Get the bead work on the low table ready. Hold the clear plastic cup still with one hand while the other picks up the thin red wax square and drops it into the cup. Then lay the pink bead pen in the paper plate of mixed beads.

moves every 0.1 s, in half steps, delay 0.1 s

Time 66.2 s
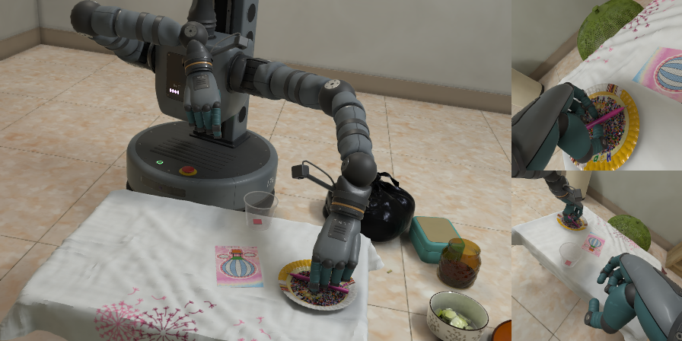C527 R489620525525597502508500400015t517526607i517568608m506544574r490541566l478539559e410573569 L540655446494600502531500595008t517470606i518439608m507456565r490459557l478458552e551595532

Lm499500506r500500503l501502505
Lt500499500m499501505r500500502l500501504
Lm500501504r500500502
Lm500500502r500500502l500500502
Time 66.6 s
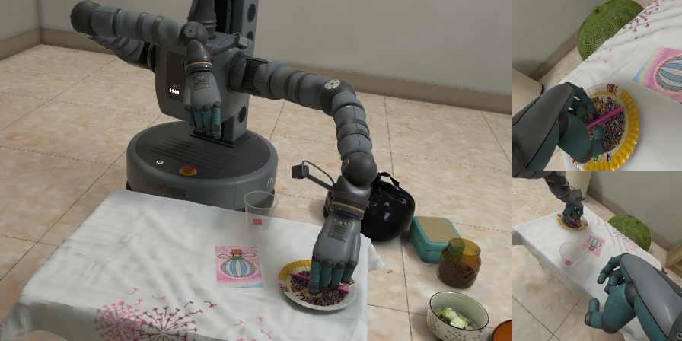C527 R489620525525597502508500400015t517526607i517568608m506544574r490541566l478539559e410573569 L540655446494600502531500595011t517472607i518435608m506456572r490459562l478461558e551595532

Lr500500502
L498496502m500500501r500500502l501500501
hold
L500492502r500501501
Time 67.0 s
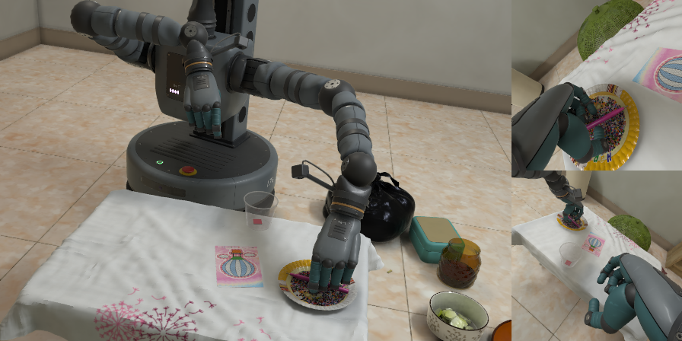C527 R489620525525597502508500400015t517526607i517568608m506544574r490541566l478539559e410573569 L540655446494600502531500595011t517471607i518435608m506457574r490459565l479461559e551595532

L500486504r500501501
L500476506
L497464514
L496450524
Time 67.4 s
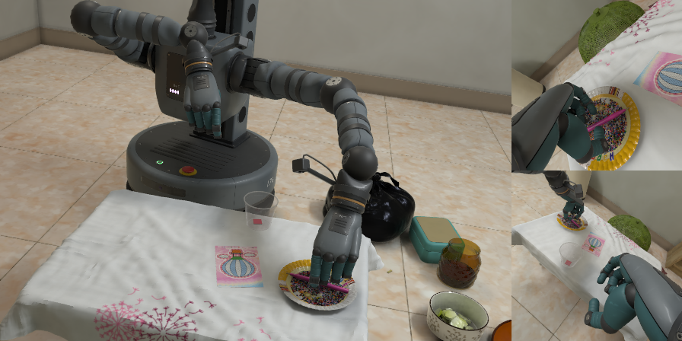C527 R489620525525597502508500400015t517526607i517568608m506544574r490541566l478539559e410573569 L540651446494600502531500595011t517471607i518435608m506457574r490460566l479461559e552594533

L494438536
L491434543e531470538
L493438546
L493448542
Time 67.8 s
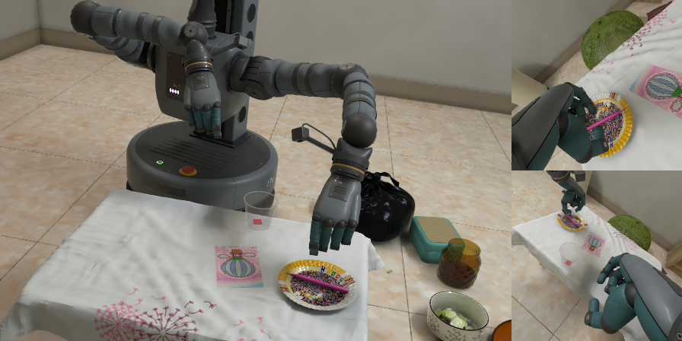C527 R489620525525597502508500400015t517526607i517568608m506544574r490541566l478539559e410574569 L538638454494600501531500595011t517471607i518435608m506457574r490460566l479461559e558588540

L496464530
L497478518
hold
hold
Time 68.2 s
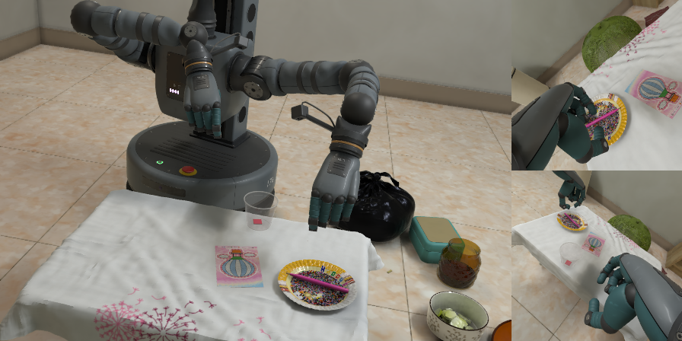C527 R489620525525597502508500400015t517526607i517568608m506544574r490541566l478539559e410574569 L538631459494600502531500595011t517471607i518435608m506457574r490460566l479461559e563587546

hold
hold
hold
hold
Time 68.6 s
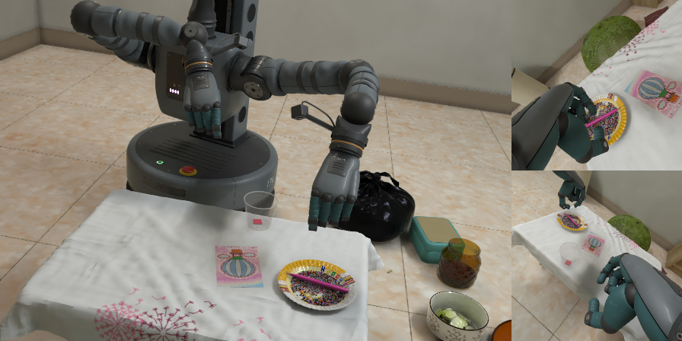C527 R489620525525597502508500400015t517526607i517568608m506544574r490541566l478539559e410574569 L538631459494600502531500595011t517471607i518435608m506457574r490460566l479461559e563587546

hold
hold
hold
hold
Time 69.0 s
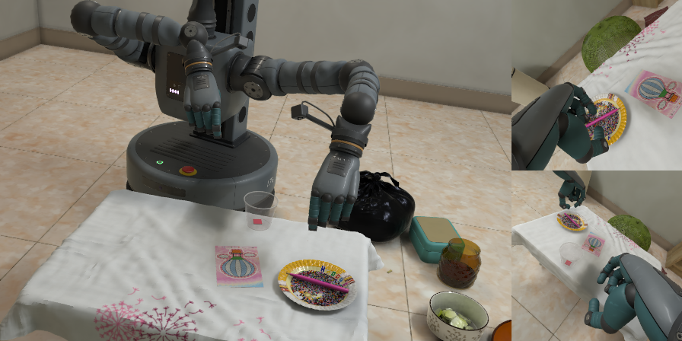C527 R489620525525597502508500400015t517526607i517568608m506544574r490541566l478539559e410573569 L538631459494600502531500595011t517471607i518435608m506457574r490460566l479461559e563587546

done
